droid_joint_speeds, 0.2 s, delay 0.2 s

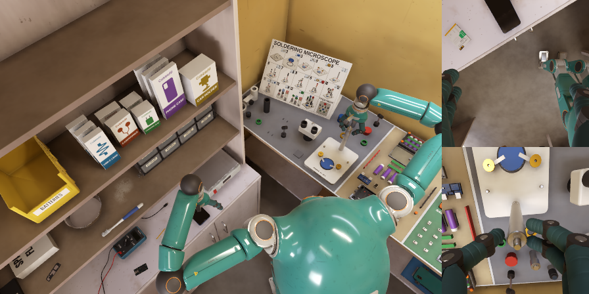R joints 123 85 -90 108 -69 89 -163, 460 -280 185, 0 1 -100, 86 52 1, 25, tips 0 -22 145, 12 21 147, -12 20 146. L joints 124 138 -81 138 -63 104 -62, 223 421 205, 0 0 -100, 0 -100 0, 126, tips 0 75 145, 12 -74 147, -12 -74 147. Torso joints 430. Base. Camera -253 332 1350, 55 -3 -84, -19 -98 -9

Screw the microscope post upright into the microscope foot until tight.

[0.05, 0.00, -0.08, 0.00, 0.01, -0.04, 0.37, 1.00, 0.000, 0.020, 0.001, 0.000, -0.011, 0.000, 0.000, -0.024, -0.001, -0.01, 0.00, -0.01, 0.00, -0.01, -0.01, 0.00, 0.00, 0.000, 0.000, 0.000, 0.000, 0.000, 0.000, 0.000, 0.000, 0.000, 0.002, 0.000, 0.000, 0.00]
